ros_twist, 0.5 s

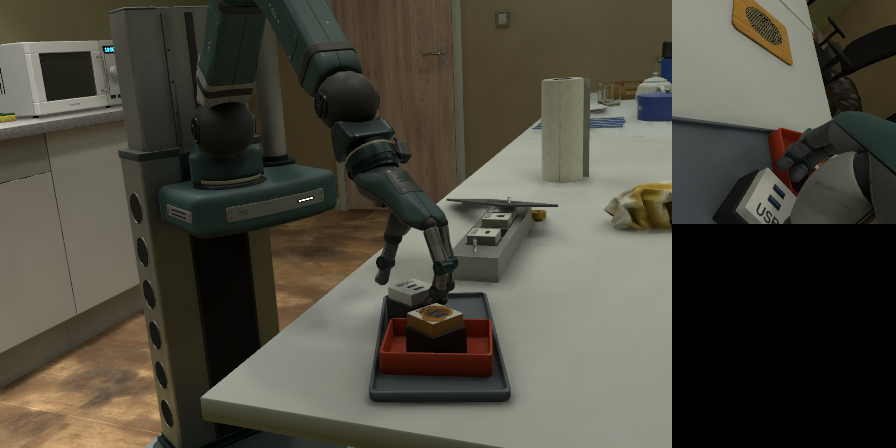R 653 -72 52, 0 -11 -99, 100 1 0, 80, tips 15 -9 124, 21 86 125, 4 86 125. Base. Camera 1216 -565 318, -80 55 -24, 58 81 -8

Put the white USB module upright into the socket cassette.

twist: {linear: {x: 0.000, y: 0.000, z: 0.000}, angular: {x: 0.00, y: 0.00, z: 0.00}}
gripper: {position: 0.052}
thumb: {thumb_x: 0.000, thumb_y: 0.033, thumb_z: 0.000}
index: {index_x: 0.000, index_y: -0.006, index_z: 0.000}
middle: {middle_x: 0.000, middle_y: -0.006, middle_z: 0.000}
cmd_vel: {linear: {x: 0.000, y: 0.000}, angular: {z: 0.000}}
